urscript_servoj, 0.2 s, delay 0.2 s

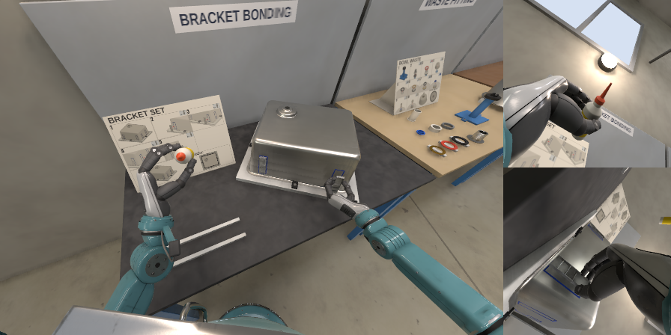R joints 11 43 -34 92 31 14 -79, 549 -257 883, 99 -14 -6, 14 99 1, 21, tips 15 28 125, 21 64 125, 4 65 125. L joints -21 9 -10 132 42 24 16, 406 193 1111, 86 -48 18, -26 -72 -65, 30, tips 16 -23 125, 21 -67 126, 4 -68 125. Torso joints 338. Base. Head 6 48. Camera 136 8 1392, 66 7 -74, 10 -99 0
servoj([0.1948, 0.7503, -0.5950, 1.6059, 0.5475, 0.2364, -1.3871]) # right
rq_move(198) # right
set_thumb([0.015, 0.028, 0.125]) # right
set_index([0.021, 0.064, 0.125]) # right
set_middle([0.004, 0.065, 0.125]) # right
servoj([-0.3618, 0.1576, -0.1739, 2.3014, 0.7278, 0.4186, 0.2821]) # left
rq_move(176) # left
set_thumb([0.016, -0.023, 0.125]) # left
set_index([0.021, -0.067, 0.126]) # left
set_middle([0.004, -0.068, 0.125]) # left
set_torso([0.338])
set_base([0.000, 0.000, 0.0000])
set_head([0.1046, 0.8386])

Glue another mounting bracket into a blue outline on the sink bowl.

servoj([0.2675, 0.7443, -0.6441, 1.5422, 0.5412, 0.2536, -1.3459]) # right
rq_move(238) # right
set_thumb([0.017, 0.042, 0.121]) # right
set_index([0.020, 0.055, 0.123]) # right
set_middle([0.004, 0.061, 0.124]) # right
servoj([-0.3613, 0.1583, -0.1744, 2.3006, 0.7274, 0.4197, 0.2829]) # left
rq_move(215) # left
set_thumb([0.016, -0.032, 0.123]) # left
set_index([0.021, -0.063, 0.125]) # left
set_middle([0.004, -0.064, 0.124]) # left
set_base([0.000, 0.000, 0.0001])
